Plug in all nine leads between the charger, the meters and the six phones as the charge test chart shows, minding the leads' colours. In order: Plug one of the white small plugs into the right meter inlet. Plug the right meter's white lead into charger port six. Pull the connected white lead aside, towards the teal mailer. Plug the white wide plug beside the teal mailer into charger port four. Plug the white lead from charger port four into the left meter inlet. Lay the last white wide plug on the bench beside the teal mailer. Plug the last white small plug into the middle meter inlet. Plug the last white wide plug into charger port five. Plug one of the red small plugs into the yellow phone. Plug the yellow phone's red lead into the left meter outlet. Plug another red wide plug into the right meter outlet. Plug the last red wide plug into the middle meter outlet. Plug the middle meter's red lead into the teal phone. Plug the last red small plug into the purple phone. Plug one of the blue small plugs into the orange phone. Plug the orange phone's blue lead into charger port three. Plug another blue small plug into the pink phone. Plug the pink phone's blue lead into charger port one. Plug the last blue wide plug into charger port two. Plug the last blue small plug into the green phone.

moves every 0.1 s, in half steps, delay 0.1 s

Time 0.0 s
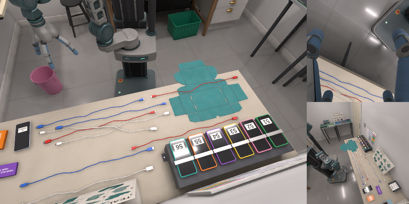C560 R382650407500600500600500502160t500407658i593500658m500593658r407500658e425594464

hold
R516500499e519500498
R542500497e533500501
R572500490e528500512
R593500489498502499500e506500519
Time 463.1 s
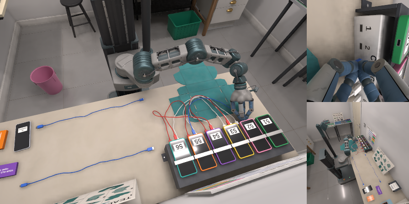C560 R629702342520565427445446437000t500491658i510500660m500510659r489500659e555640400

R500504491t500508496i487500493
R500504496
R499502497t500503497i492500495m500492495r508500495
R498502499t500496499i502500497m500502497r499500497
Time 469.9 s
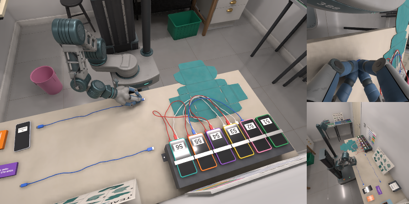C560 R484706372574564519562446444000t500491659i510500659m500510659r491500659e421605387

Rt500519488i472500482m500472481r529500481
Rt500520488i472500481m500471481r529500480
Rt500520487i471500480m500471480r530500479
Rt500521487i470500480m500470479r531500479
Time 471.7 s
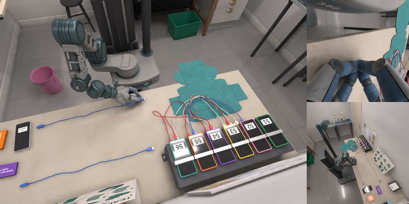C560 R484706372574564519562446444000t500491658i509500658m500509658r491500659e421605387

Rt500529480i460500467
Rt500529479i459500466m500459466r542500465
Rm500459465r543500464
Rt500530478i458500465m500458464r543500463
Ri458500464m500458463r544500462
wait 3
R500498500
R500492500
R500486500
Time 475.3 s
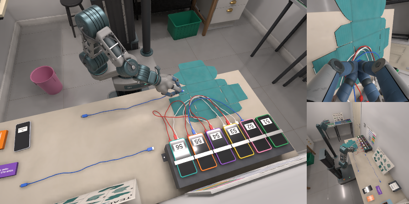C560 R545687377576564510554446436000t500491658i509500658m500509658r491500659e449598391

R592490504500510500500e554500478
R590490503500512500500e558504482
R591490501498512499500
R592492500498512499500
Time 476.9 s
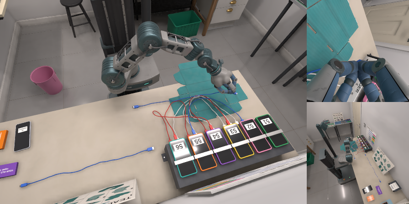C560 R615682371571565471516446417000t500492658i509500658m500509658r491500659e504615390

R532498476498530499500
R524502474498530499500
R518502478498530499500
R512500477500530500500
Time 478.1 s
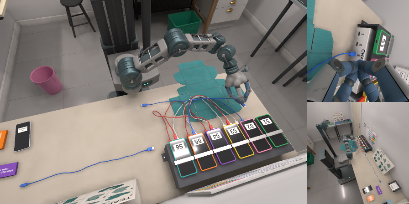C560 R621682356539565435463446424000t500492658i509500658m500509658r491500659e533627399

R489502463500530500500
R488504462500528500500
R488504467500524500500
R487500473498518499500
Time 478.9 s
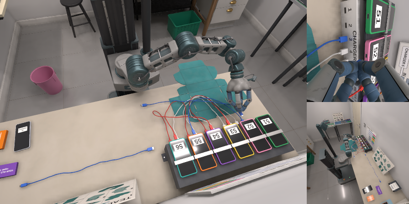C560 R617683345521564426444446437000t500492658i509500658m500509658r491500659e543630399

hold
hold
R504502493
R508504488
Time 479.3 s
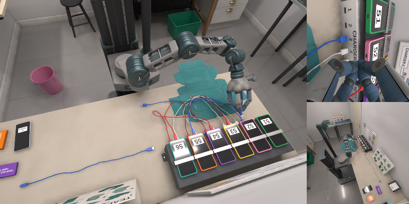C560 R617683345521564426444446437000t500492658i509500658m500509658r491500659e543630399

R512506486
R511504488
R505502489
R503500490
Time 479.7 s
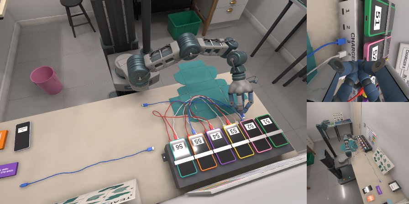C560 R620684342520564426444446437000t500492658i509500658m500509658r491500659e545632398

R503500490
R502500492
R503500495
R501498494
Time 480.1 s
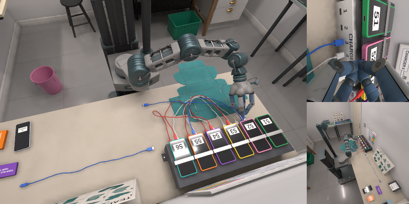C560 R620684341520564426444446437000t500492658i509500658m500509658r491500659e545632397

R502498492
R502500492
R501500489
R502500487500500500500
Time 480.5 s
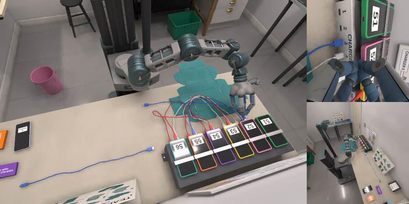C560 R620684340521565426444446437000t500492658i509500658m500509658r491500659e546632397

R502498487
hold
hold
hold
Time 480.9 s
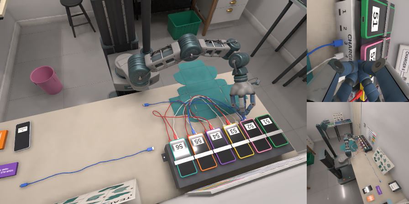C560 R620684340520565427444446437000t500492658i509500658m500509658r491500659e546632397

R503502486
R504502484
R503500481
R504500479
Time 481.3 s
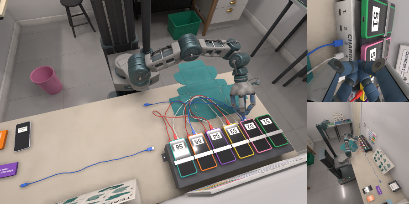C560 R621684340520565427445446436000t500492658i509500658m500509658r491500659e546632397

hold
hold
R505502482
hold
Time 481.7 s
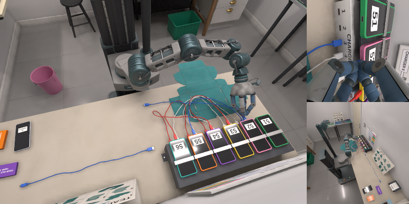C560 R621684340520565427445446436000t500492658i509500658m500509658r491500659e546632397

hold
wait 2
R504502479
hold
R504502479
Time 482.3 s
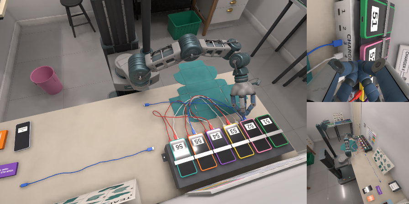C560 R621683339520565427445446436000t500492658i509500658m500509658r491500659e546632396

Rm500458464
Rm500458463
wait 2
R501500489
R501500494m500458464r543500462
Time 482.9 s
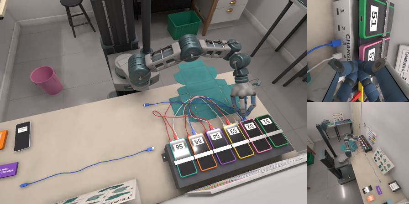C560 R621684339520565427445446437000t500492658i509500658m500509658r491500659e546632396

R501502498t500521485i468500475m500468475r533500474
R500502500t500504494i491500491m500491491r510500490
R500500500t500491499i508500499m500508499r492500498
Rt500490500i510500499m500510499r490500499
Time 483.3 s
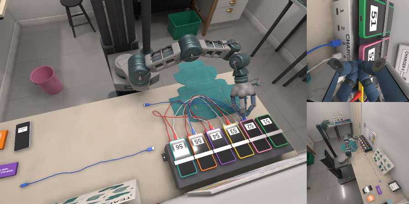C560 R621684338520565426444446437001t500490657i510500657m500510657r490500657e546632396

R499494506i508500501
R496488512
R492476521
R482470527500504500500
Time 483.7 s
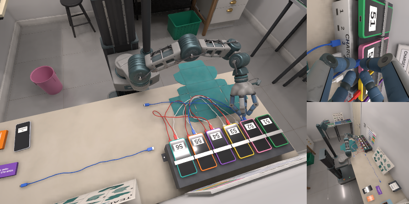C560 R620682340521564426444446437019t500481657i519500657m500519657r481500657e545630398

R460464534500514500500e492468525
R439462541500522500500e488450532
R421462545500530500500e490442538
R409466546499536502500e493442541
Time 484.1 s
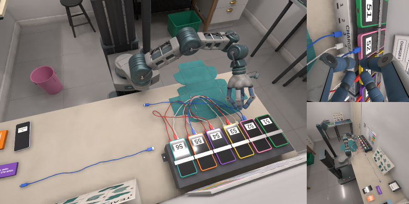C560 R611675348513564425438446443019t500481657i519500657m500519657r480500657e542621404

R402476543499540502500e492436543
R398486538499542502500e489434544
R393496531500542500500e487444538
R394504523500542500500e487458534
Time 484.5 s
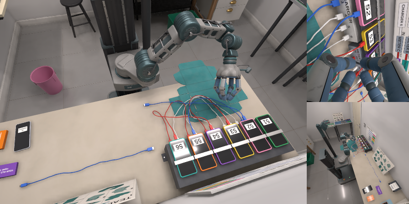C560 R590670356493564424425446462019t500481657i519500657m500519657r480500657e539608412

R396508515501542503500e489470526
R399510514501542503500e490478520
R398512511502544501500e490482515
R400514508500544500500e489484512
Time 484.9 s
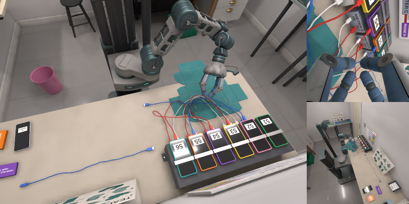C560 R568672360471564429417446485019t500481657i519500657m500519657r480500657e535602416

R400516508499542502500e487486504
R400518508501542503500e483488494
R400520508502542501500
R401522510500542500500
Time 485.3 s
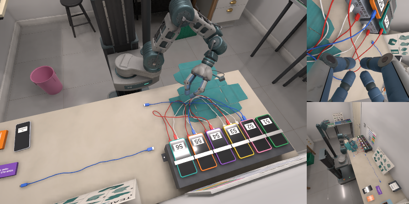C560 R547675362452564441416446510019t500481657i519500657m500519657r480500657e531599415

R399524514500542500500
R402528517502542501500
R404534521502540501500
R407540525502540501500
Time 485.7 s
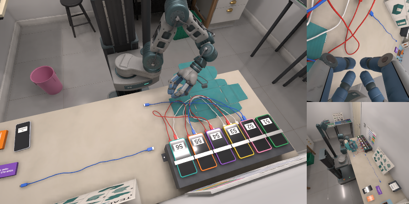C560 R526681365436564457423446534019t500481657i519500657m500519657r480500657e525597412

R410546528502540501500
R417546527501538498500
R440536521501528498500
R461524514501518498500e498502499
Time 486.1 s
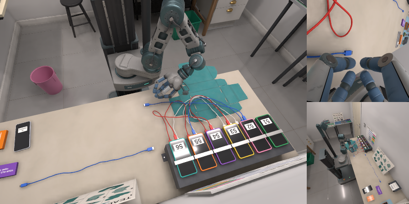C560 R508690371427564475435446553019t500481657i519500657m500519657r480500657e522596409

R474518512501514498500e517506515
R482512509e517506520
R491504504
R496500498500500500500
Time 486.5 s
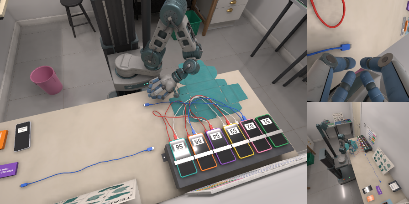C560 R503694374426564482439446558019t500481657i519500657m500519657r480500657e524597412

hold
hold
R502518483500504500500t500502499i497500499m500498499r503500499e525512481
R501538467500510500500t500509495i485500492m500486493r514500493e546524463
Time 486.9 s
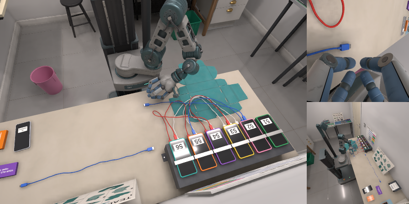C560 R503694373426564482439446558019t500481657i519500657m500519657r480500657e526597410

R501548462500510500500t500504498i493500497m500494497r506500497e549530455
R497544470500508500500t500510495i483500491m500484491r516500491e539528459
R496536482t500515492i477500485m500477485r523500485e527522473
R496526491t500517489i474500481m500474482r525500482e515514488
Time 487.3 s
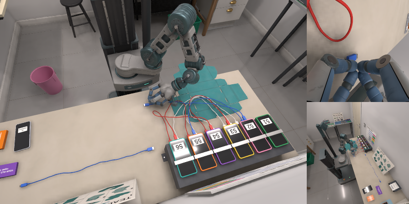C560 R502703367424564488444445562004t500488654i510500653m500511653r490500653e535604402

R498514499t500495504i508500505m500506505r493500505e507506499
R500506500t500494503i505500503m500505503r494500504e504504504
R500504500i504500502r495500503
Rt500497501i505500502m500504502r495500502
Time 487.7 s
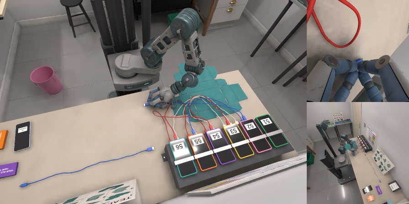C560 R502706366424564487444446562010t500485656i513500656m500514656r487500656e537605401

Rr497500502
Rt500500501m500501501
Ri501500501
hold
hold
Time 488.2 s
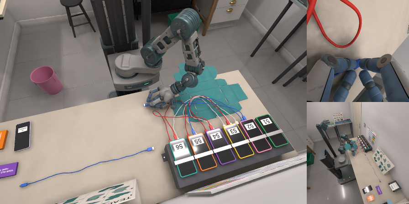C560 R502706366424564487444446562014t500483657i517500658m500516657r483500658e537605402

Rt500505500i495500500m500496500r506500500
hold
Rt500505500i494500500m500496500r506500500
Rt500505500i494500500m500496500r506500500
Rt500505500i494500500m500495501r506500500
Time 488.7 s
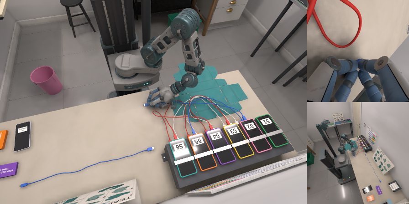C560 R502706366424564487444446562006t500488658i512500658m500513658r488500659e537605402

Rt500506499i494500499m500495500r506500499
Rt500506499m500493499
Rt500506497i492500496m500493496r509500496
Rt500516490i475500485m500478486r524500485
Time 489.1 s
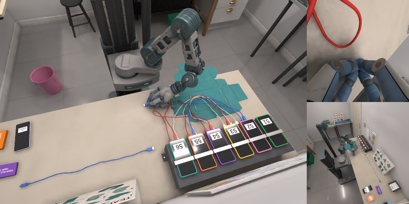C560 R502706366424564487444446562002t500490659i511500660m500511659r490500659e537605402

Rt500524484i463500474m500465475r536500474
Rt500531477i455500461m500457463r545500461
Rm500458464
Ri456500462
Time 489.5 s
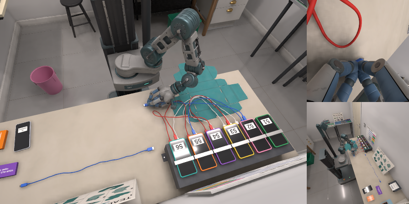C560 R502706366424564487444446562000t500491658i509500659m500509658r491500659e537605402

Rt500530478
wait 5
R500498500
R500492500e497500510
R500486500e495500515
R503478504
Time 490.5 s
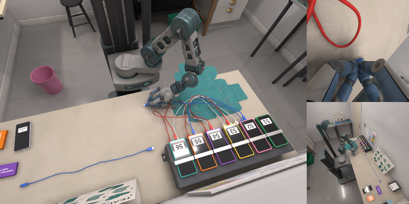C560 R502705366424564487444446562000t500491658i509500659m500509658r491500659e536605403

R507474508
R510468512
R513468513
R509478509
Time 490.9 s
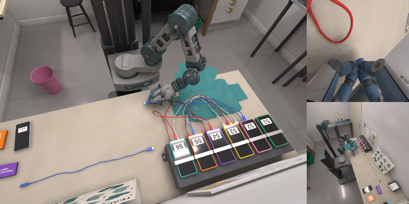C560 R504699368424564487443446562000t500491658i509500659m500509658r491500659e533602408

hold
hold
hold
R509490500500492500500
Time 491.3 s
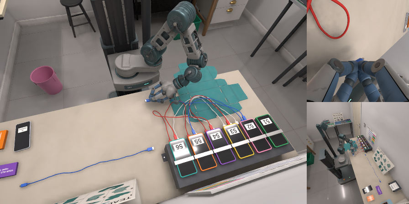C560 R504698369424564487443446562000t500491658i509500659m500509658r491500659e533602409

R521480499500484500500
R530470499500476500500
R532466498500474500500
R534466499500472500500
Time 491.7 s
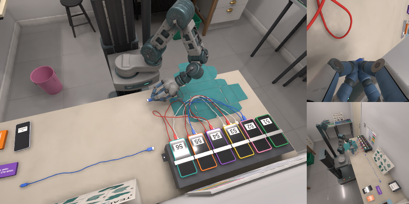C560 R509693368427564478436446554000t500491658i509500659m500509658r491500659e531600415

R536466500500470500500
R536466500500470500500
R536466500499470502500
R538466499499470502500
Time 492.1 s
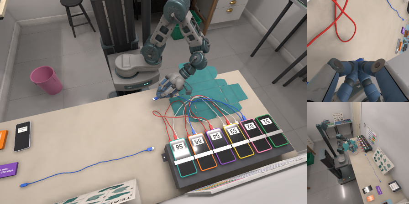C560 R517686368433565463426446539000t500491658i509500659m500509658r491500659e527598422

R541468498500470500500
R540468500500472500500
R540466500500472500500
R542466501499470502500
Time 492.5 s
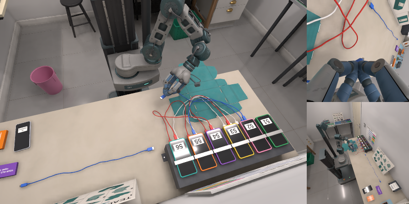C560 R526679367443565449419446523000t500491658i509500659m500509658r491500659e523596427

R543466499499470502500
R544466502500470500500
R545464500500472500500
R545462500500472500500
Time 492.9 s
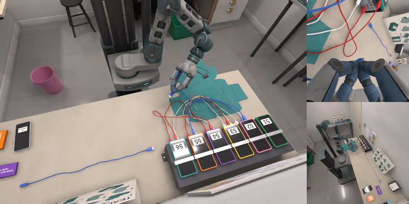C560 R535671367455565438416446505000t500491658i509500659m500509658r491500659e519595430

R547462501500470500500
R547462504498470499500
R547464504498470499500
R552466504500470500500
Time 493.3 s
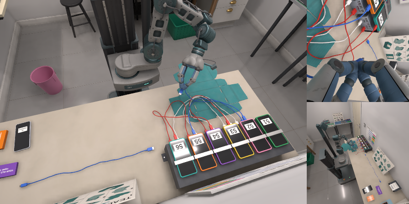C560 R545663367469564430417446487000t500491658i509500659m500509658r491500659e515594432

R555466503500470500500e491498513
R555466506500472500500e493498519
R555468506498472499500e493500514
R560472506498470499500
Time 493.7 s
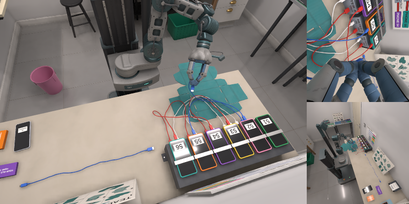C560 R557656368484565425422446470000t500491658i509500659m500509658r491500659e513594435

R564476506500470500500
R570482508500470500500
R573490510500470500500
R577496512500470500500
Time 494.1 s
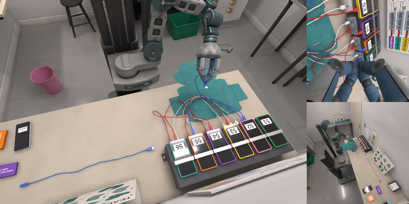C560 R572652370501565424430446454000t500491658i509500659m500509658r491500659e514594435

R579500513498470499500
R579506513498470499500
R578508515501470498500
R578512515501470498500
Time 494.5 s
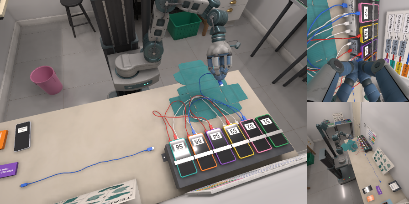C560 R589652373516564425441445440000t500491658i509500659m500509658r491500659e518595434

R580514514501470498500
R582518515500470500500
R584522516500470500500
R585524514501474498500
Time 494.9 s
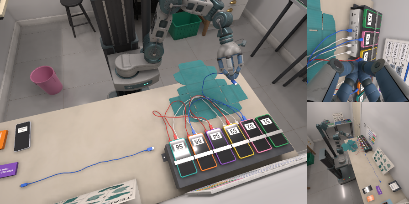C560 R606655376532564430455445429000t500491658i509500659m500509658r491500659e524596432

R586528512501478498500
R586530508501484498500
R585536505501490498500
R579546499
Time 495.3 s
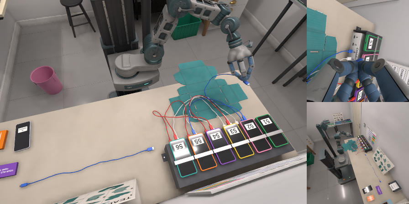C560 R625661378541565436465446424000t500491658i509500659m500509658r491500659e536601430

R573556497
R562566493500502500500
R552574486498504499500
R543580477499506497500
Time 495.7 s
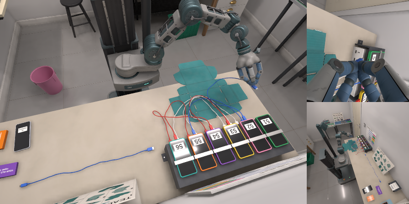C560 R639674378541565435465446424000t500491658i509500659m500509658r491500659e551612430

R535580466499508497500
R523576454499512497500
R511570443496516498500
R497562431496520498500
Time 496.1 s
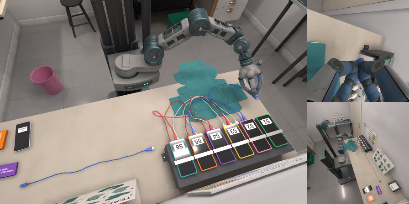C560 R646690370536564432459445427000t500491658i509500659m500509658r491500659e562625426

R489556429496522498500
R487544437497522496500
R487530451499518497500
R491516473498510499500
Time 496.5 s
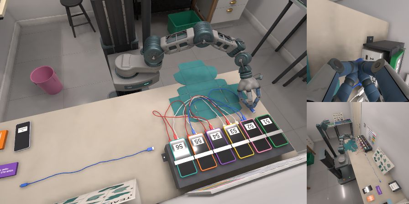C560 R644700356526562426448445435000t500491658i509500659m500509658r491500659e567636421

hold
hold
hold
hold
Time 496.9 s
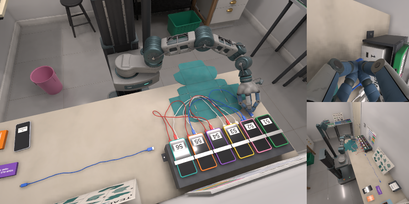C560 R643702354524561425446444437000t500491658i509500659m500509658r491500659e568638421

hold
hold
hold
hold
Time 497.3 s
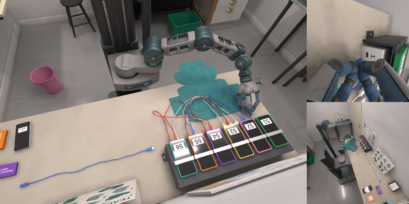C560 R643701354524561425446444437000t500491658i509500659m500509658r491500659e568637421

hold
hold
R504500493
R509502487
R513506484
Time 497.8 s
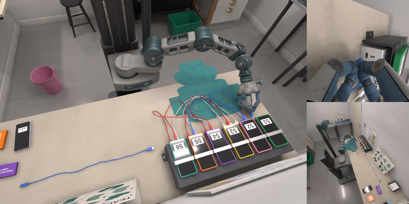C560 R644702353524561425446444437000t500491658i509500659m500509658r491500659e569639420

R511506488
R507502490
R505500491
R502500492
